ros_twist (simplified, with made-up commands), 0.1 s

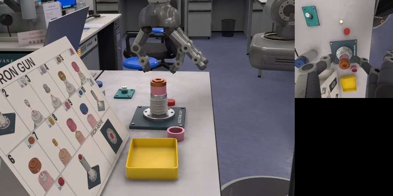R 397 446 151, 0 0 -100, -100 -5 0, 55, tips 0 -40 176, 30 122 159, 0 38 178, -30 124 157. Camera 109 1430 427, 30 -89 -34, -95 -31 -2

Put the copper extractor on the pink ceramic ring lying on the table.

twist: {linear: {x: -0.030, y: 0.154, z: -0.008}, angular: {x: 0.00, y: 0.00, z: 0.00}}
gripper: {position: 0.055}
thumb: {thumb_x: 0.000, thumb_y: 0.000, thumb_z: 0.000}
index: {index_x: 0.000, index_y: 0.015, index_z: -0.005}
middle: {middle_x: 0.000, middle_y: 0.000, middle_z: 0.000}
ring: {ring_x: 0.000, ring_y: 0.000, ring_z: 0.000}
